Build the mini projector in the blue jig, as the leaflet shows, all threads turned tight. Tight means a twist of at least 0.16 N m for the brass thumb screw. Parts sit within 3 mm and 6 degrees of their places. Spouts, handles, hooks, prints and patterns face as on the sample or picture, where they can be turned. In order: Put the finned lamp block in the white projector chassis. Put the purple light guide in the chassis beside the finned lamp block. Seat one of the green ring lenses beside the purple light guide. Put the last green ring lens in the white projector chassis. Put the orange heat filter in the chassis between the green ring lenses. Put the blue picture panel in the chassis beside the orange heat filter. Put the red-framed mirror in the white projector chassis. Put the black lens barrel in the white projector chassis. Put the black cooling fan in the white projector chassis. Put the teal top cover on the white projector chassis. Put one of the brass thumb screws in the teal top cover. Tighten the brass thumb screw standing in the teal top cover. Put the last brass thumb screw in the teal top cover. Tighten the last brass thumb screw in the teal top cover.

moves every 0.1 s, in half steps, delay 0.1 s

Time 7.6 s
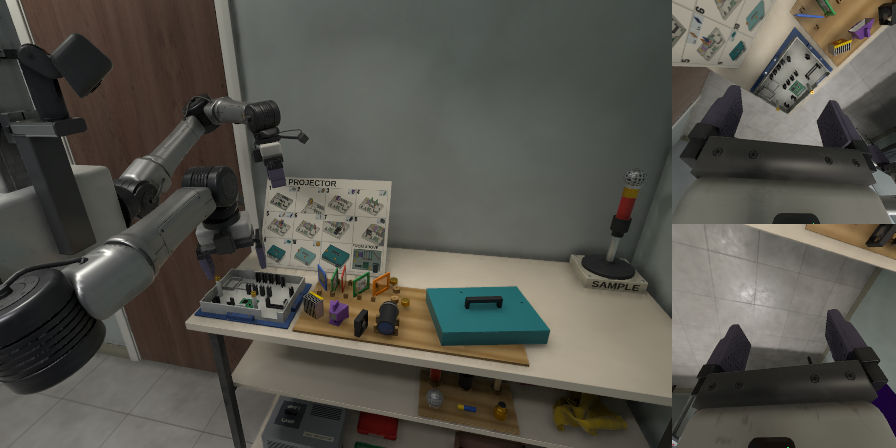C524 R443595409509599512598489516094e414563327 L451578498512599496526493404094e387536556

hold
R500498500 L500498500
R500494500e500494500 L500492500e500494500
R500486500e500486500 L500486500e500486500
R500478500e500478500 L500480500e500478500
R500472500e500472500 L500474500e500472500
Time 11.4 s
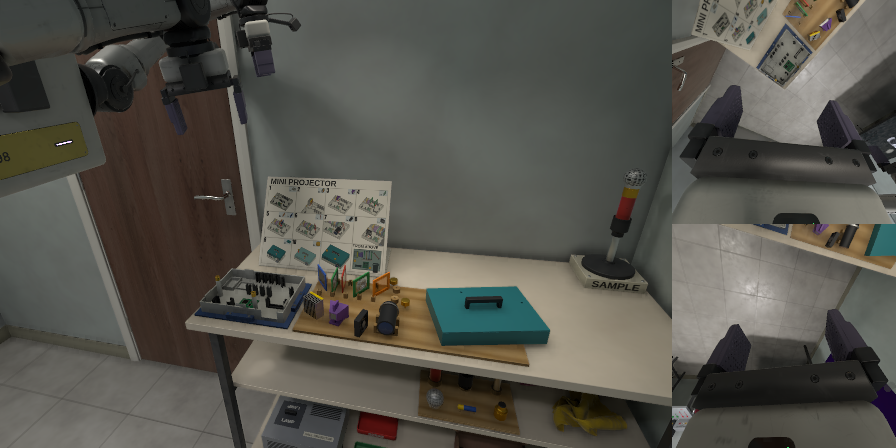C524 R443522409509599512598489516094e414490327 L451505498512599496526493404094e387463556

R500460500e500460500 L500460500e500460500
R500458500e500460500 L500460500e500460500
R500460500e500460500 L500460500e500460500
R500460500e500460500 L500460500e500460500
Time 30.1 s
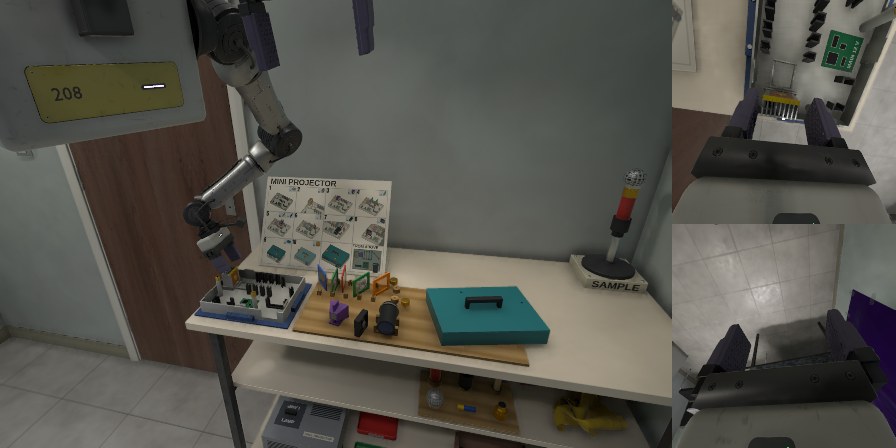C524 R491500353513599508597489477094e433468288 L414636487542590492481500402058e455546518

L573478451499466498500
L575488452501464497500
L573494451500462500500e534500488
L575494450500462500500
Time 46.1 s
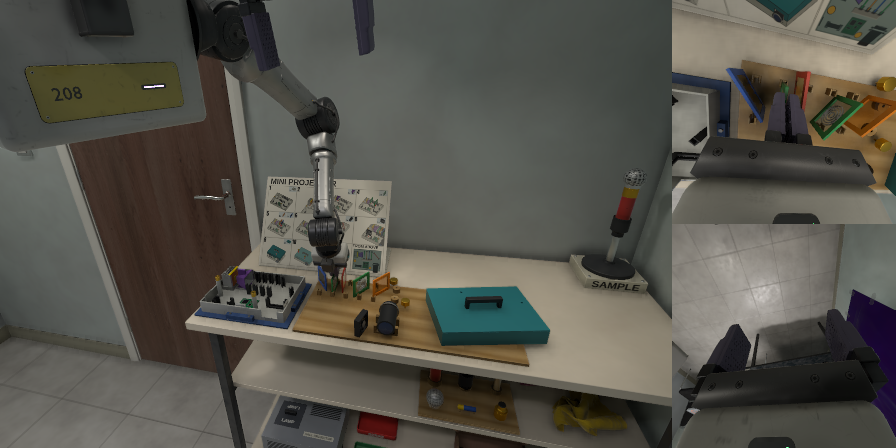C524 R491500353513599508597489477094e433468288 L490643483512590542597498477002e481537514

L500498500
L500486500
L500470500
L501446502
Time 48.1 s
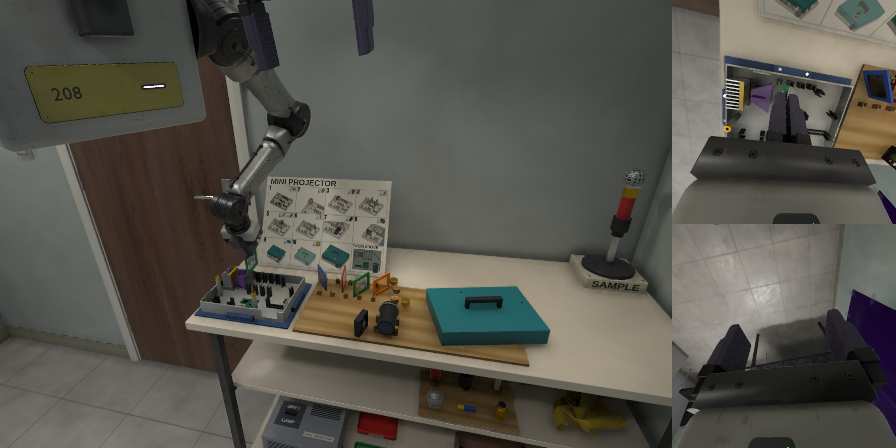C524 R491500353513599508597490477094e433468288 L428628488511590542597500476002e460537524

L500526500
hold
L502504499
hold
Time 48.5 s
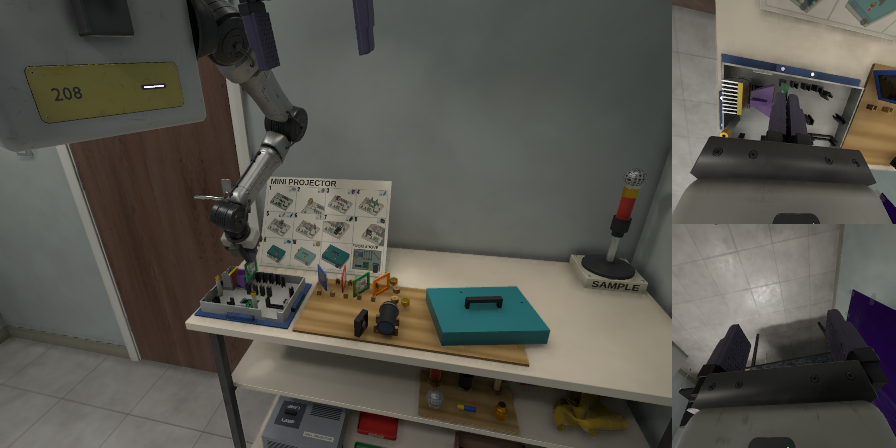C524 R491500353513599508597489477094e433468288 L428632488511590542597500476002e458540522

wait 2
L500502500
L500506500502502499500
L500510500
L497510499502500499500
L500510500
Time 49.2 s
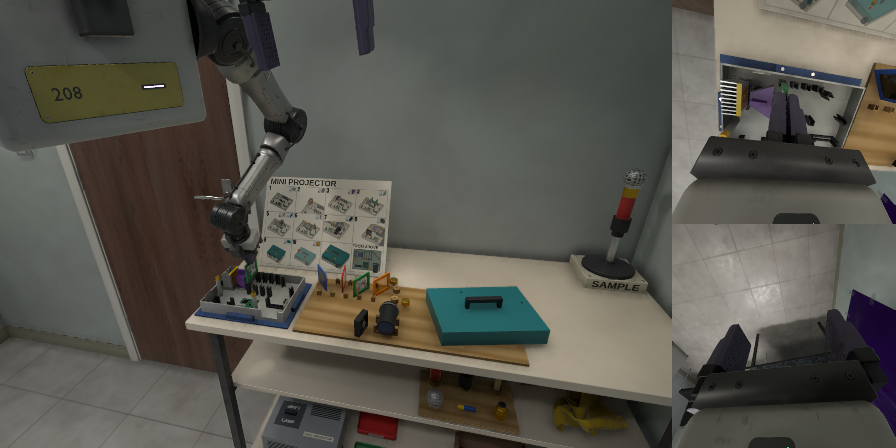C524 R491500353513599508597489477094e433468288 L428634488511590543597500475002e458541522

L500512500
L500512500
L500512500
L500512500
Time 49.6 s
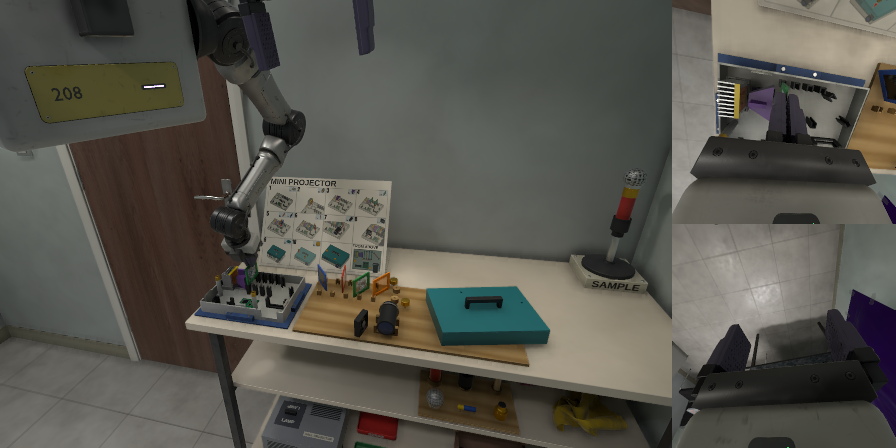C524 R491500353513599508597489477094e433468288 L428636488511590543597500475002e457543521

L500510500
L500510500
L500512500
L500512500
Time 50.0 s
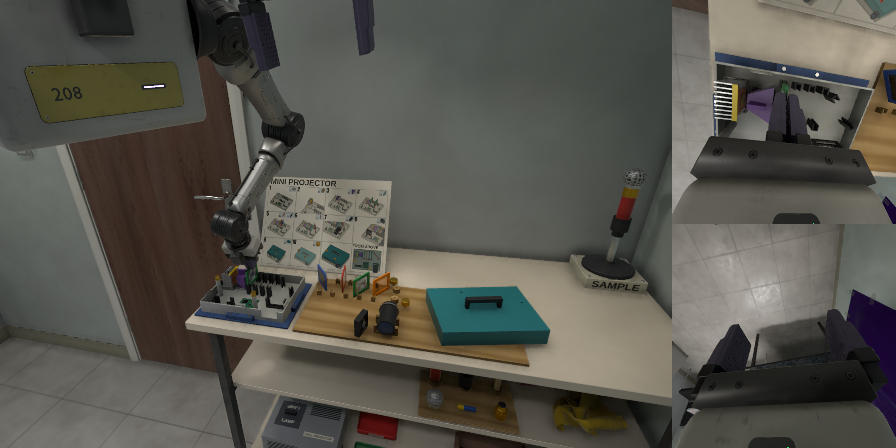C524 R491500353513599508597489477094e433468288 L428638488511590543597500475002e456544520

L500512500
L500512500
L500510500
L500510500
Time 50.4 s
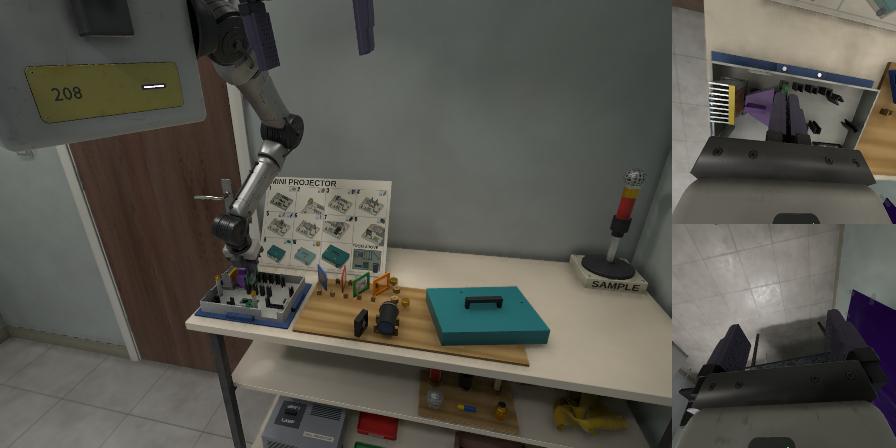C524 R491500353513599508597489477094e433468288 L428641488511590543597500475002e455545519

L500508500
L500504500
hold
L500502500
hold
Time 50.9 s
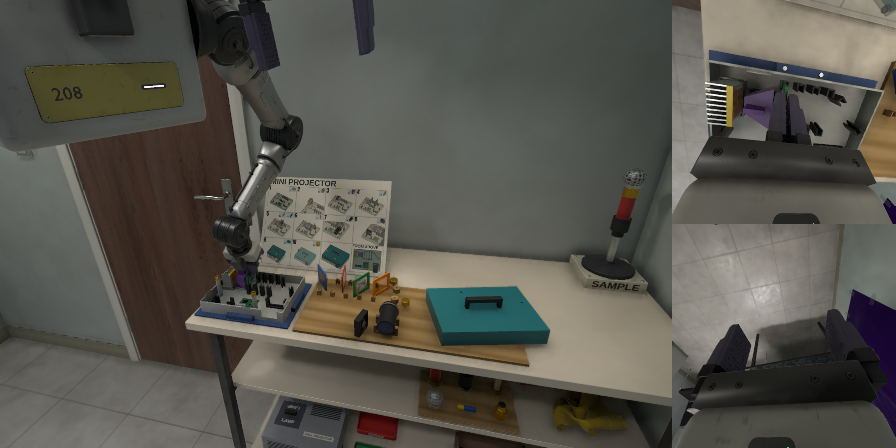C524 R491500353513599508597489477094e433468288 L428642488511590543597500475002e455545519

L500500500
hold
hold
hold
L500500500500500500510
L500500500500500500509
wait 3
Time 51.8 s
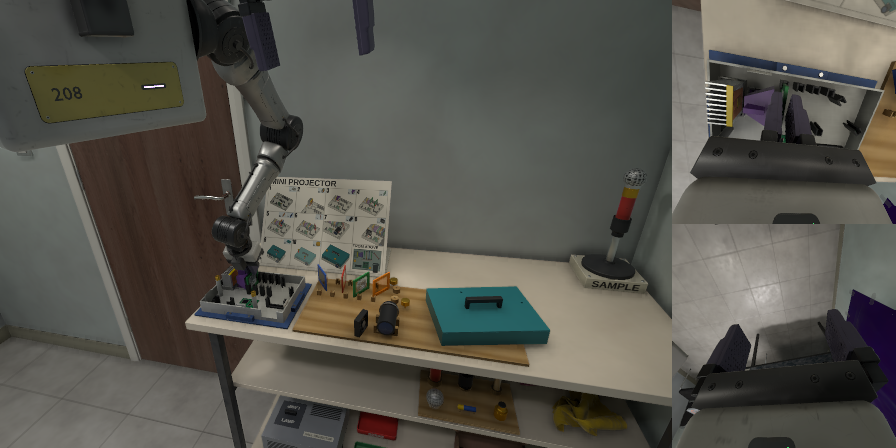C524 R491500353513599508597489477094e433468288 L428642488511590543597500475011e455545519

hold
L500496500
L500482500
L506466500500502500500
L520450496500504500500
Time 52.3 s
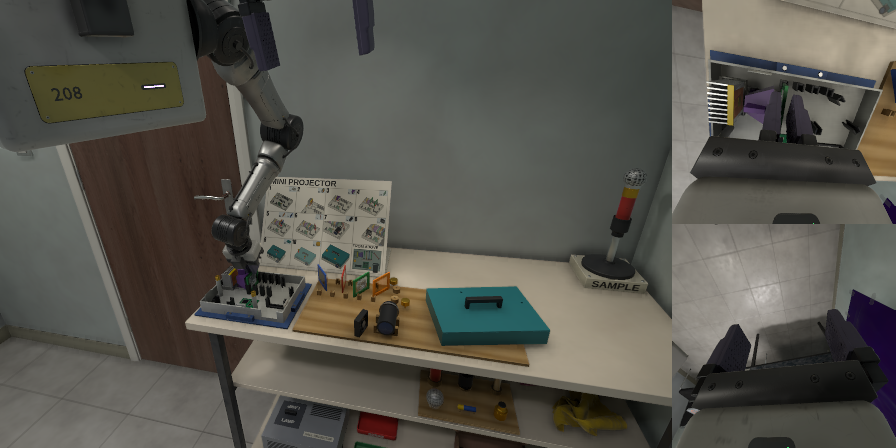C524 R491500353513599508597489477094e433468288 L428641488511590543597500475011e455545519

L542448492502508499500
L571466484500514500500
L597484478500520500500
L607492476500522500500
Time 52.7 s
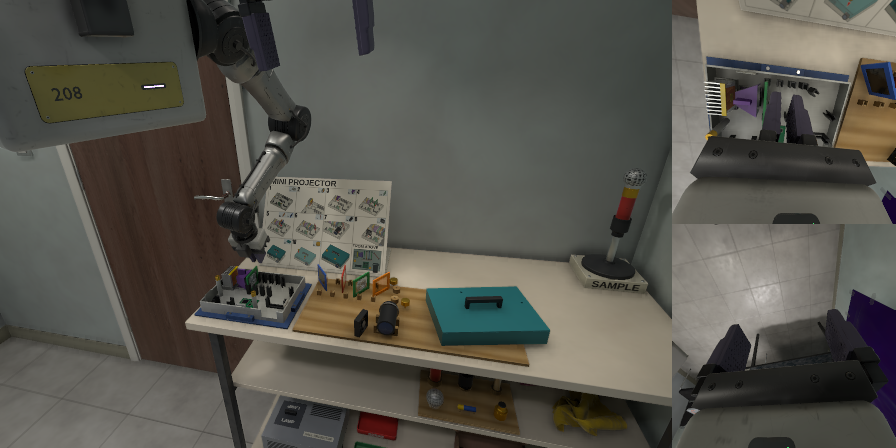C524 R491500353513599508597489477094e433468288 L439631485515590542595500467011e466538521

L607494476500522500500
L606496479500522500500
L606496479500522500500
L605496477500522500500
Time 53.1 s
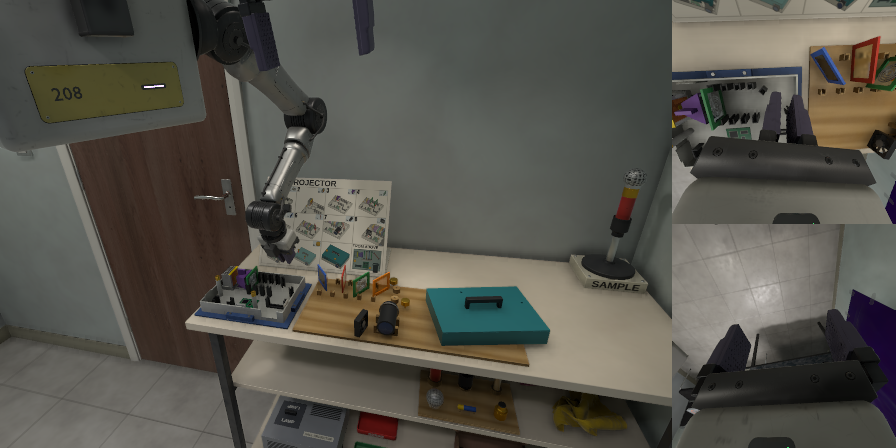C524 R491500353513599508597489477094e433468288 L462630480521590539588500452011e477534519

L605496477500522500500
L607494476500522500500
L605494477500522500500
L605496477500522500500
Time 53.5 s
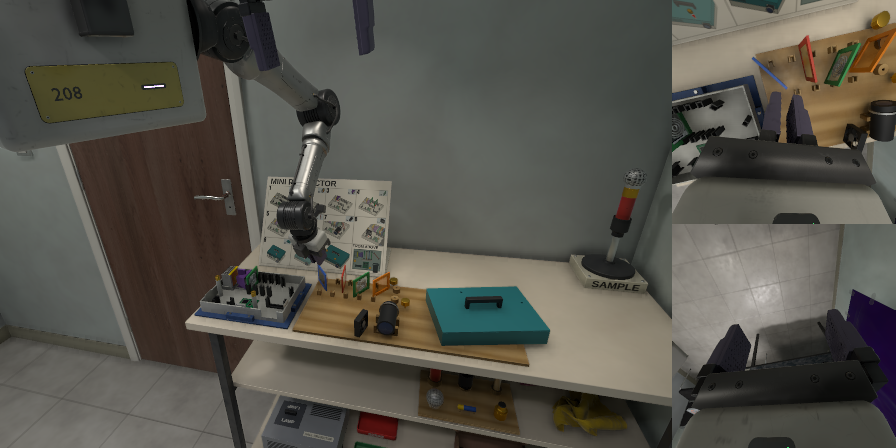C524 R491500353513599508597489477094e433468288 L485629475527590535579500438011e485531517

L596504480500520500500
L579520492499516498500
L557532503499510498500
L532534509500504500500
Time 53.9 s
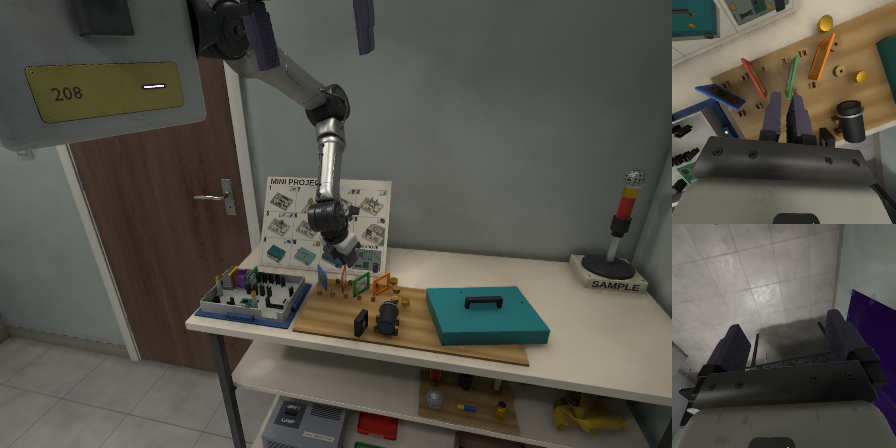C524 R491500353513599508597489477094e433468288 L504631472532589531570500428011e489531514

L513526505
L503512503
L501504502
hold
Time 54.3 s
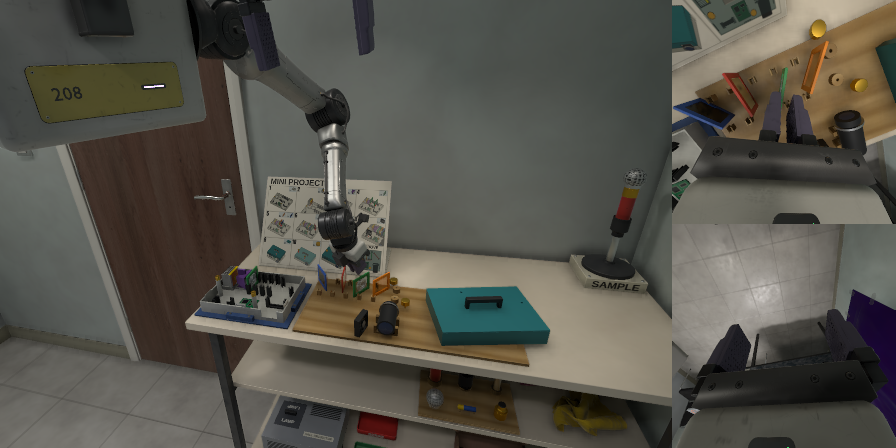C524 R491500353513599508597489477094e433468288 L507636473532590531569500428011e489533513

L498500501
hold
hold
L504512505497500499507
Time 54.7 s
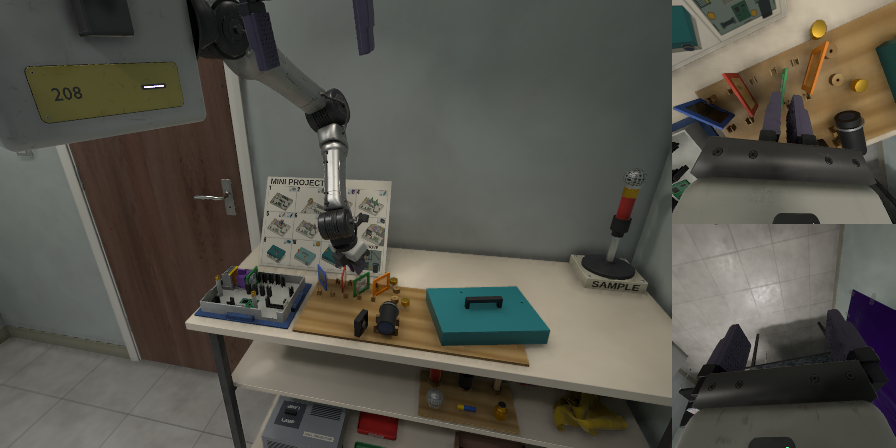C524 R491500353513599508597489477094e433468288 L507636474532589531569500428011e489533513

L506524510
L509532511
L511534511
L512530508
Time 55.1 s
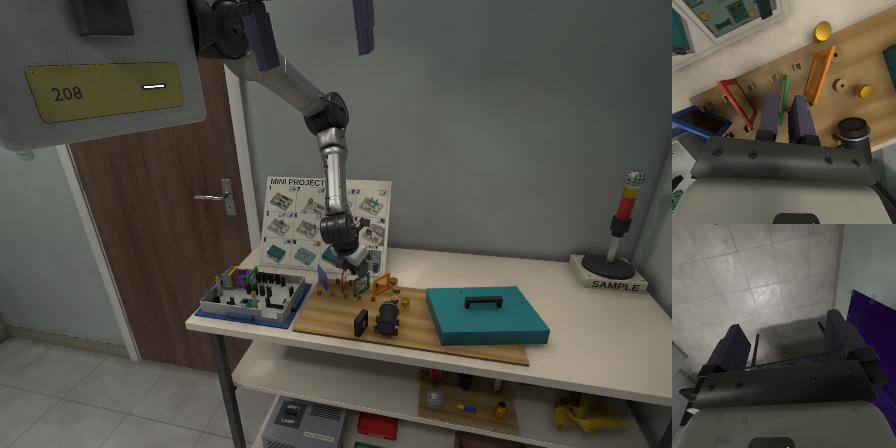C524 R491500353513599508597489477094e433468288 L509641475533590530569499428018e488535512

L509522507
L504510505
L501502502
hold
